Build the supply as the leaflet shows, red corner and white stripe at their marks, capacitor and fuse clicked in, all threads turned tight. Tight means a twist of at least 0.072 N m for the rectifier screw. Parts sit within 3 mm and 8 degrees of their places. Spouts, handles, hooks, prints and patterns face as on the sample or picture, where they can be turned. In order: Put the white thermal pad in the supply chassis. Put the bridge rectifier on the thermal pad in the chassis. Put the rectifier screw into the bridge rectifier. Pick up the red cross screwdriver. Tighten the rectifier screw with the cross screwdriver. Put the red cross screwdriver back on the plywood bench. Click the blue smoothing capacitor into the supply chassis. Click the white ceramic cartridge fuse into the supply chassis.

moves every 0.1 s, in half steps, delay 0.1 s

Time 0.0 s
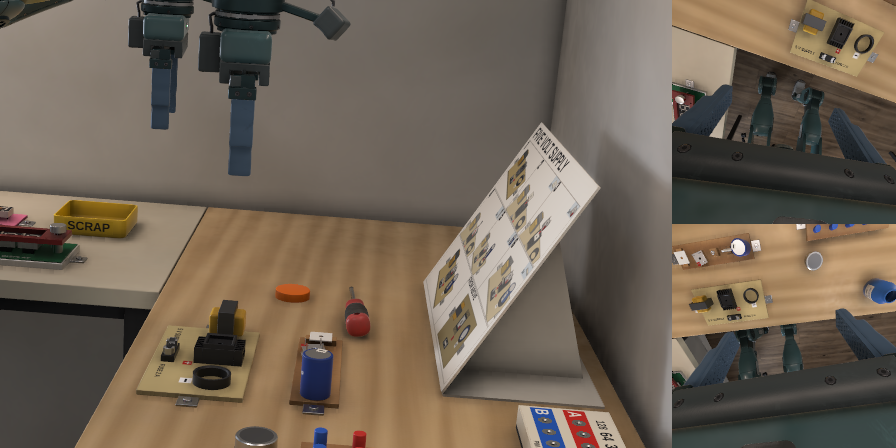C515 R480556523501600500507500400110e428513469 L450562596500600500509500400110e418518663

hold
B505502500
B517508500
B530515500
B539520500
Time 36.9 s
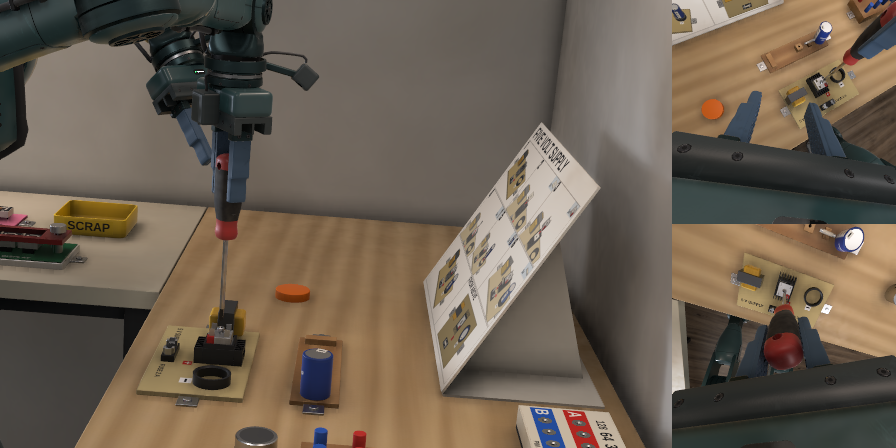C515 R474577567500600501549501413032e455515494 L469575606549576458435500424050e412518696

R500508500e497494504
R500508500e500500502
R500510500
R500512500500504500500
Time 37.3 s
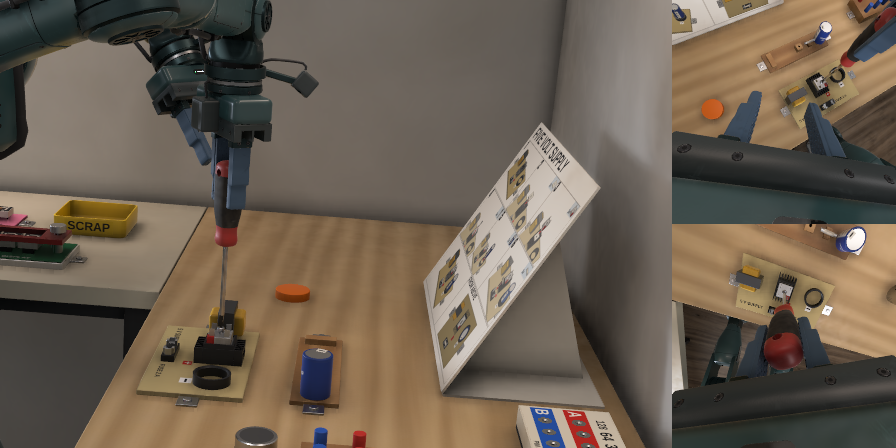C515 R474579567500600501549500413032e455515495 L469575606549576458435500424050e412518696

R500508500500528500500
R500508500500558500500
R500508500500588500500
R500508498500606502500e491478507
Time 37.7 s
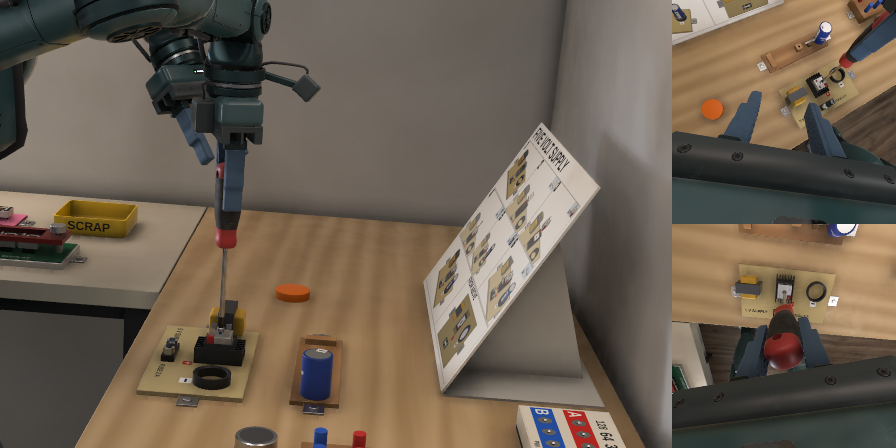C515 R474579567501600501530500404032e455514495 L469575606549576458435500424050e412518696

R500508498500614502500e489472509
R498508500500618500500e490474511
R498508500498618500500e490476511
R498508498500616502500e488474512
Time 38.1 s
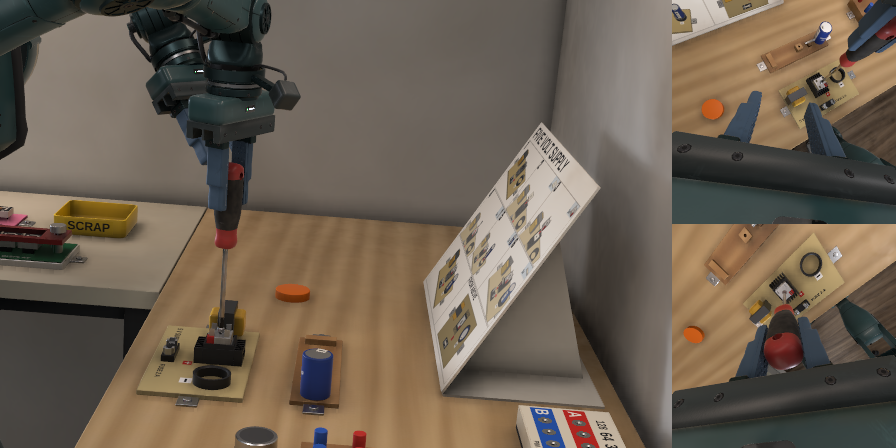C515 R474579567501600500441501419032e452508496 L469575606549576458435500424050e412518696

R498510498500618502500e486472512
R498510500500618502500e486472516
R498510500500618502500e485472518
R498510500500616502500e485472520
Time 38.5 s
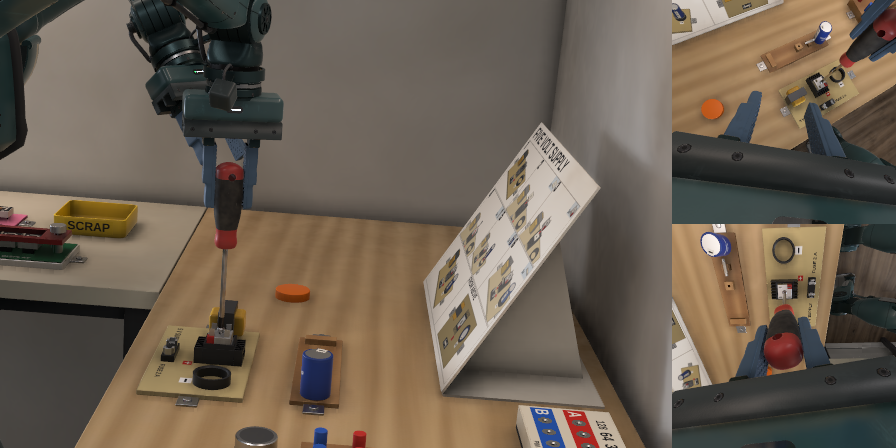C515 R474579567501600501402501482032e449502499 L469575606549576458435500424050e412518696

R496510499500616502500e483470522
R496510499500618502500e481470524
R496510499500616502500e482474526
R498510500500616502500e492488515
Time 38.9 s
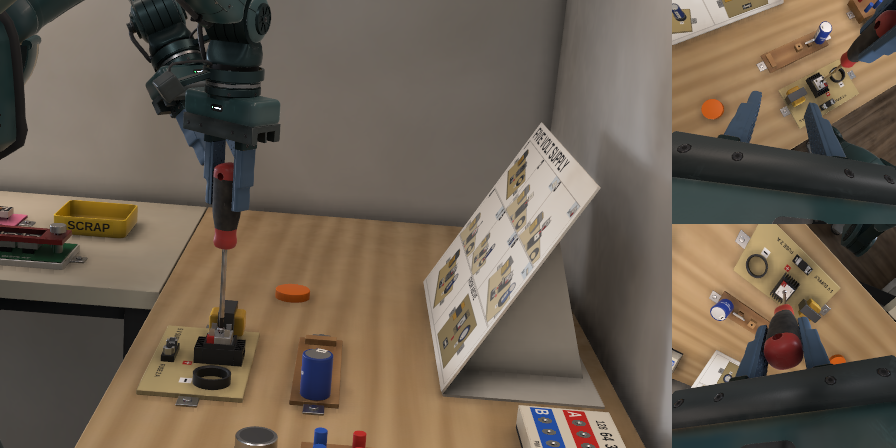C515 R474579567501600501430500572032e445495504 L469575606549576458435500424050e412518696

R498510502500618502500e501500504
R498510502500618502500e504504503
R498510502500616502500e501500506
R498510502500616502500e501500504
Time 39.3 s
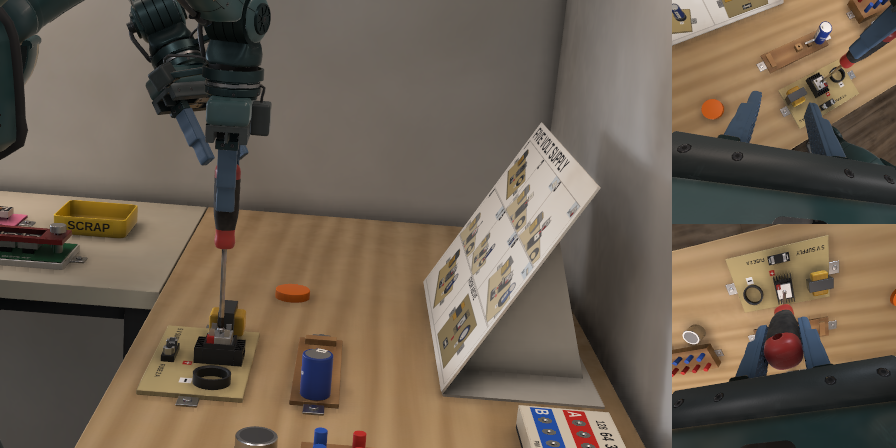C515 R474579567501600500510500600032e443493506 L469575606549576458435500424050e412518696

R498510500500618502500e504504501
R500510500500614502500e504504501
R500510500500598502500e502502502
R498510500500574500500e497496510
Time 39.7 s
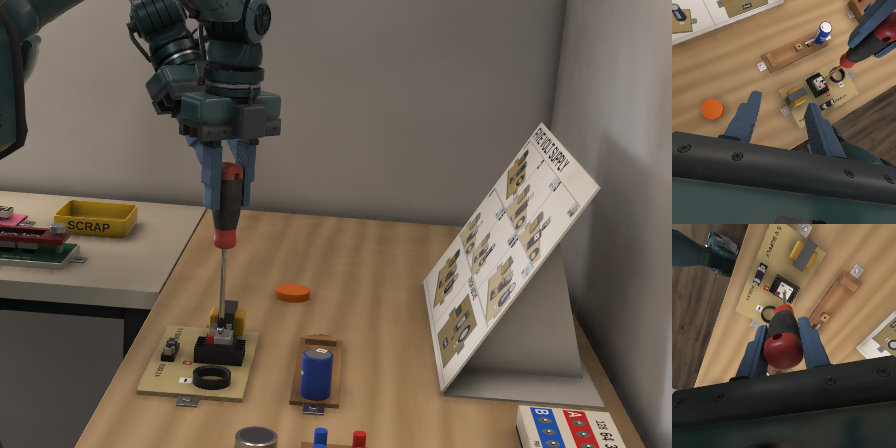C515 R474579567501600500575499566032e443493506 L469575606549576458435500424050e412518696

R498510500500544500500
hold
hold
R500508500
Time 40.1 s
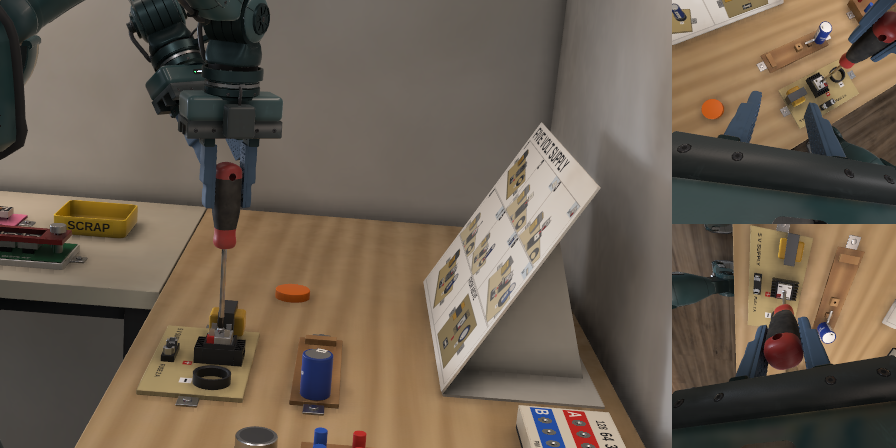C515 R474579567501600500593499536032e442492507 L469575606549576458435500424050e412518696

hold
R500506500
R498504500
hold
R500502500
R500500500
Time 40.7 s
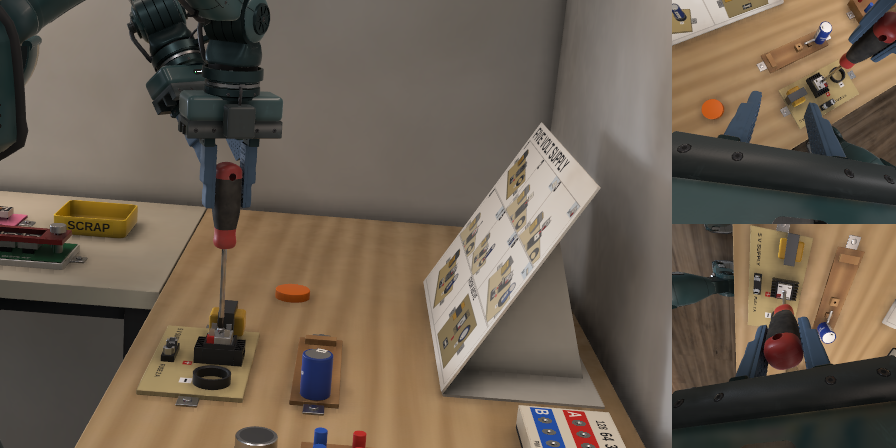C515 R474579567501600500593499536032e442492507 L469575606549576458435500424050e412518696

hold
R498498500
R498496500
R500496500
R502496500
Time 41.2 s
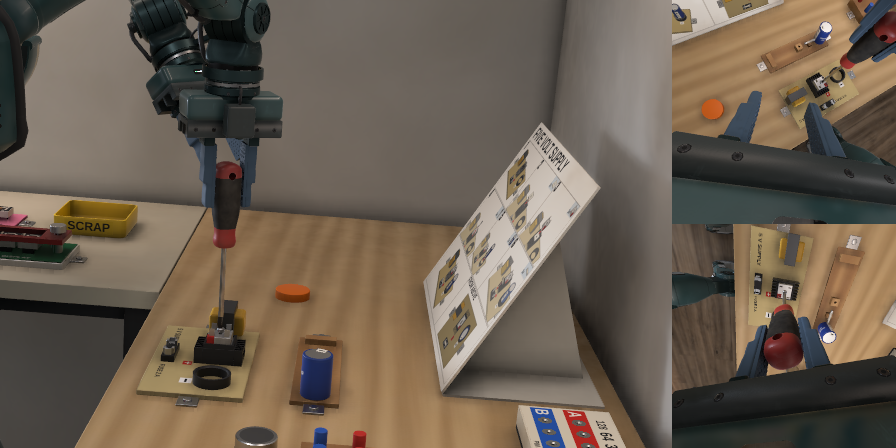C515 R474579567501600501593499536032e442491507 L469575606549576458435500424050e412518696

R500496500500496500500
R500496500500486500500
R500496500500458500500
R500496500500432500500
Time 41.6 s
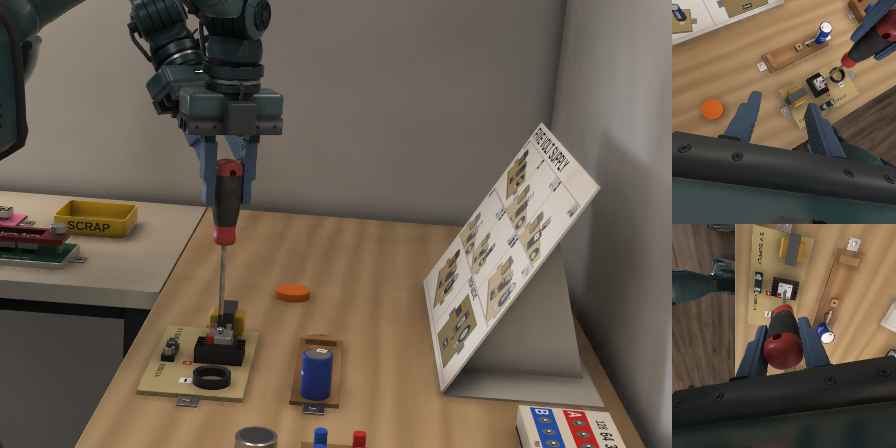C515 R474578567501600500592499540032e442492506 L469575606549576458435500424050e412518696

R500498500500414500500
R500496500500406500500
R500496500502402500500
R500496498502402500500
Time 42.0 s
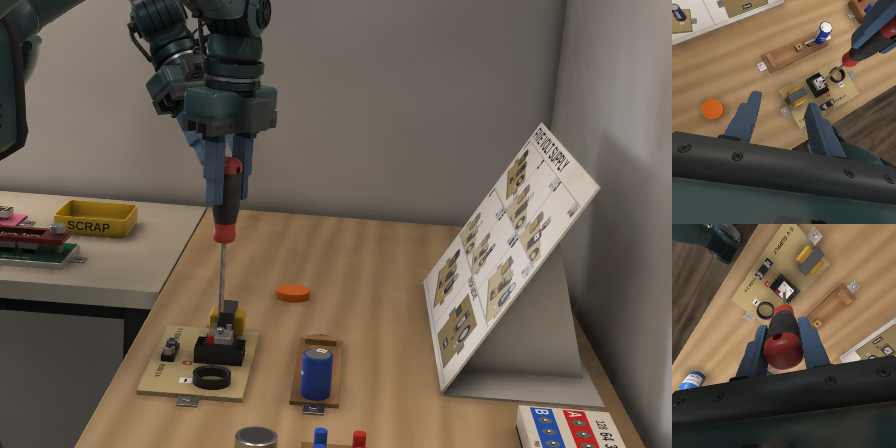C515 R474577567500600500553500585032e446497502 L469575606549576458435500424050e412518696

R500498498500402500500e514522486
R500498500500402498500
R500496502500402498500
R500496500500402500500
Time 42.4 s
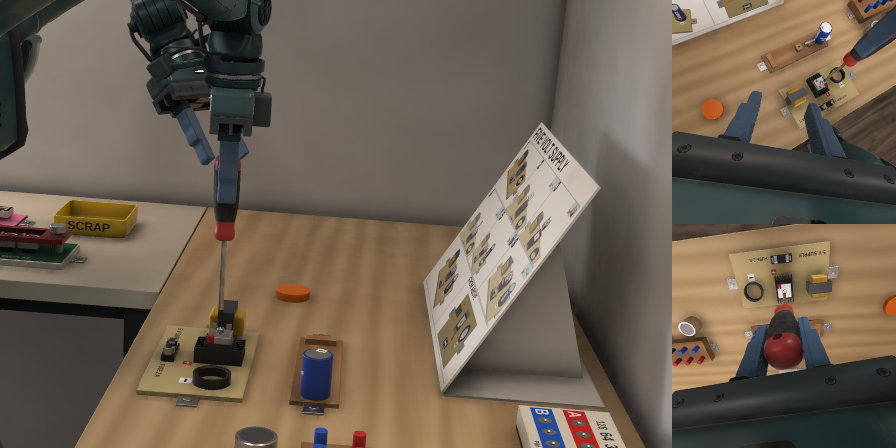C515 R474577567500600500491500600032e449502498 L469575606549576458435500424050e412518696

R500496498500402502500
R500498498502402500500e508520489
R500498500502402500500
R498496500500402500500
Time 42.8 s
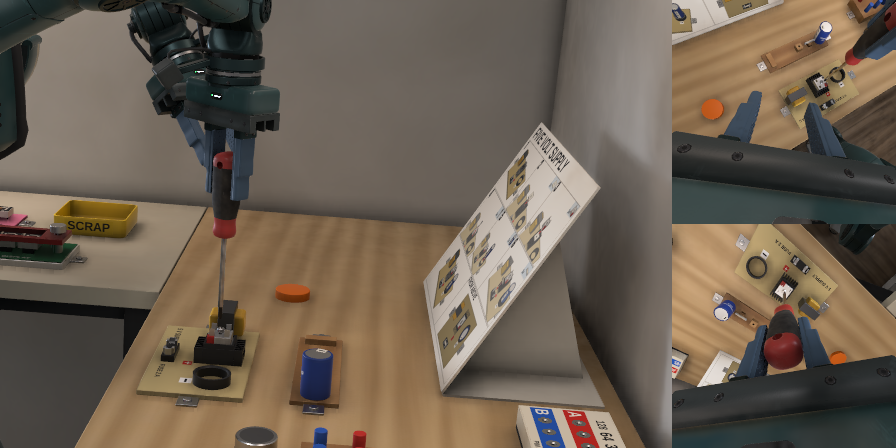C515 R474576567500600501420500560032e452508496 L469575606549576458435500424050e412518696

R500496500500402500500
R500496498500402500500
R500496498500404500500e506516497
R498498500500408500500
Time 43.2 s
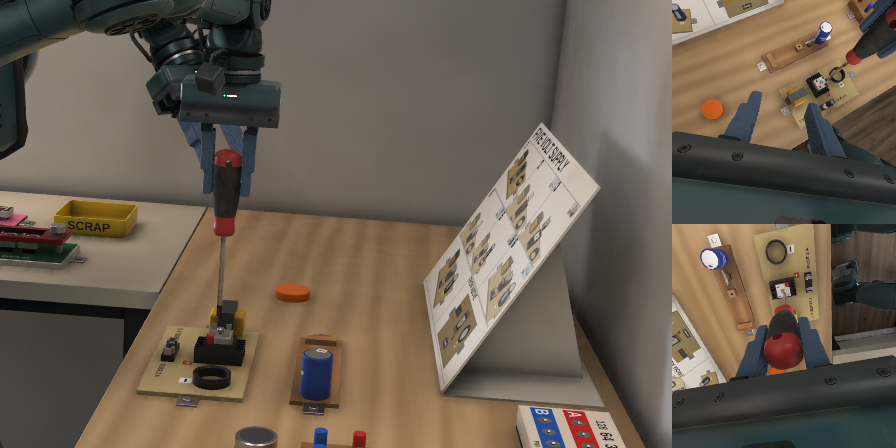C515 R474575566500600500401500490032e454513494 L469575606549576458435500424050e412518696

R498498500502428500500
R500496498500452500500
R500498498500474500500
hold
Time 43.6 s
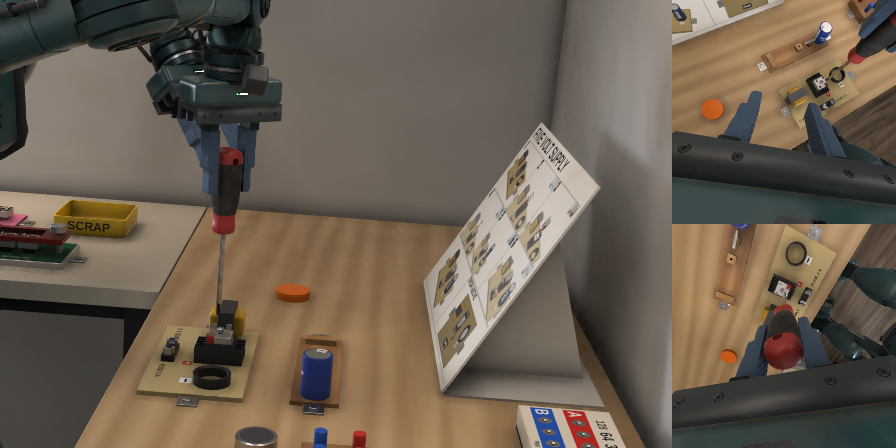C515 R473575566500600501418500442032e455516493 L469575606549576458435500424050e412518696

hold
hold
R500498502500484500500
R500498502500460498500
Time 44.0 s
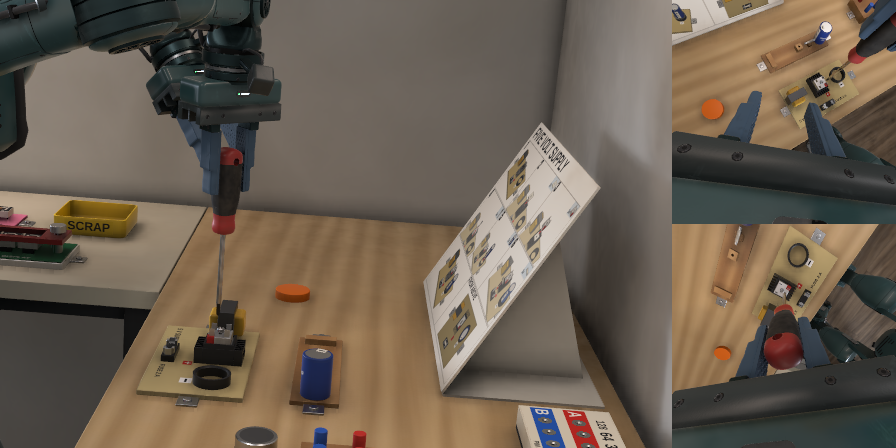C515 R473575566500600500423500436032e455516493 L469575606549576458435500424050e412518696

R500500502500432498500e502506500
R500500500500410500500
R500500500500398500500
R500500500500396500500
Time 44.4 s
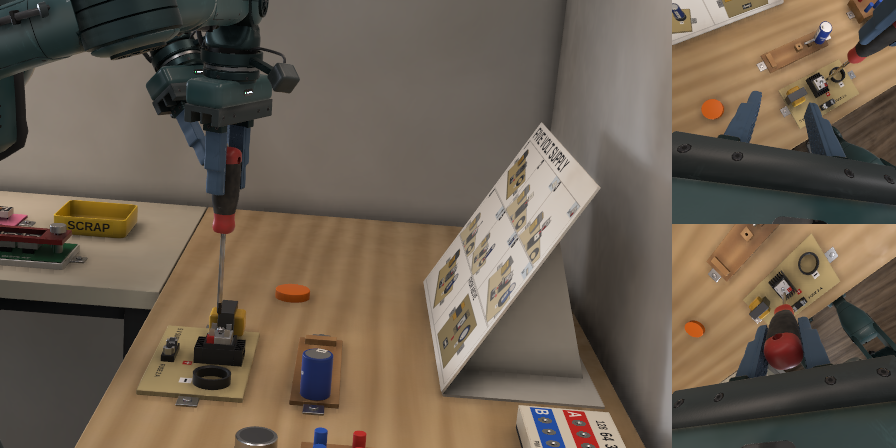C515 R473575566500600501460501408032e456518493 L469575606549576458435500424050e412519696

R500500500500398500500e506514501
R502498500500402500500
R500498502500422500500
R500500502500448500500
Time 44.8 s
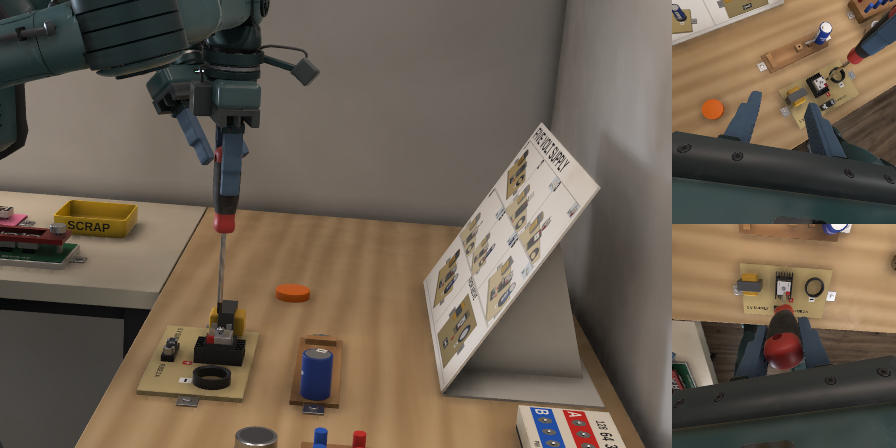C515 R473575566500600501535501406032e457522493 L469575606549576458435500424050e412518696

R500500500500472498500
hold
R500500500
hold
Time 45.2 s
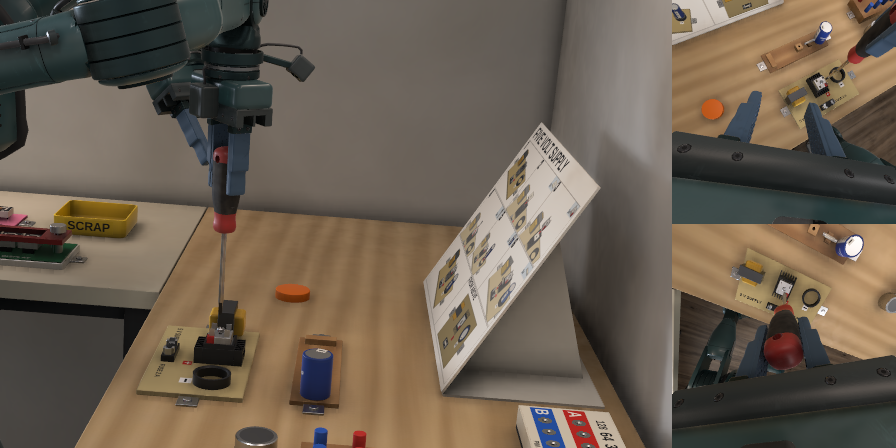C515 R473575567501600501557500418032e458524493 L469575606549576458435500424050e412518696

hold
R500504500500500502500
R502508500
R504512503
R504512503
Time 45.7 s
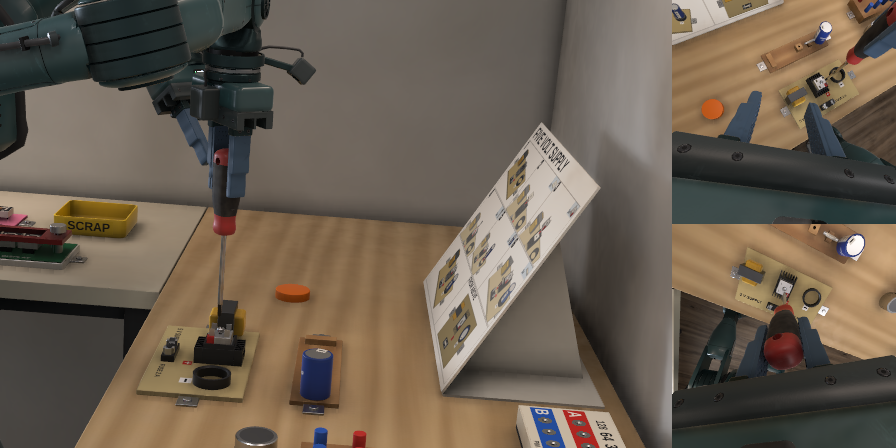C515 R474576567500600501557500418032e458524493 L469575606549576458435500424050e412518696

R502510500
R500508500
R500508500
R500508500
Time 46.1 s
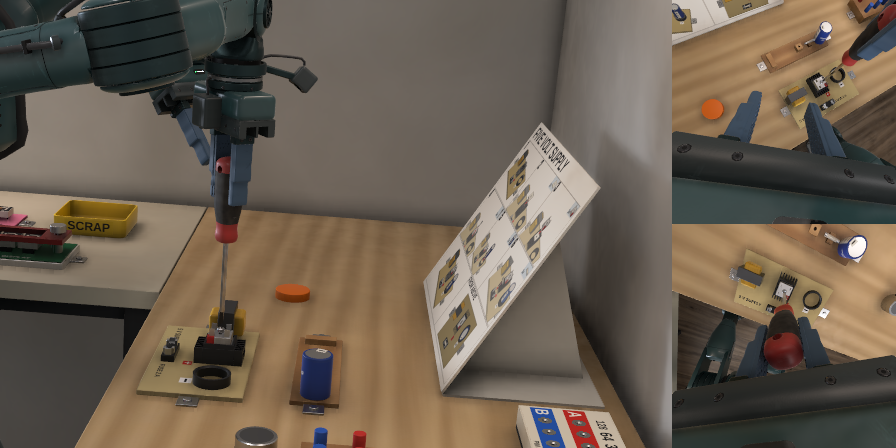C515 R474578567500600501557500418032e458525493 L469575606549576458435500424050e412518696

R500510500
R500512500500504500500
R500508500500528500500
R500508500500558502500e498490502
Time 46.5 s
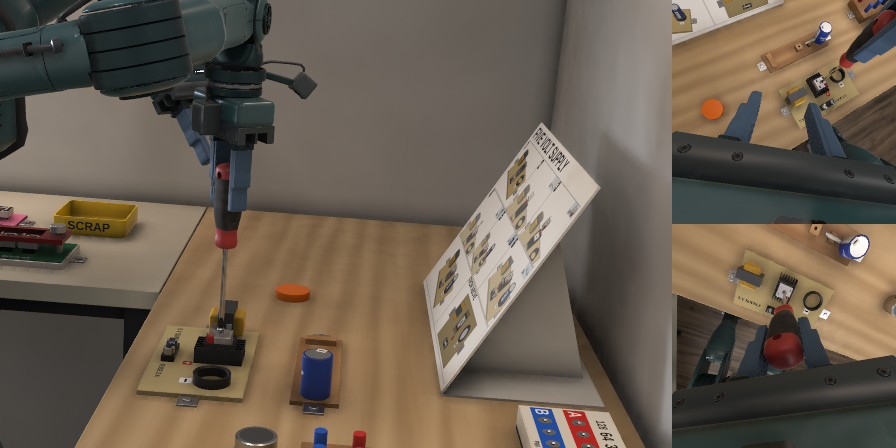C515 R474580567500600501556500417032e458526493 L469575606549576458435500424050e412518696

R500508500500586502500e496484501
R500508500500606502500e496486501
R498508498500614502500e496486501
R498508498500616502500e495484503
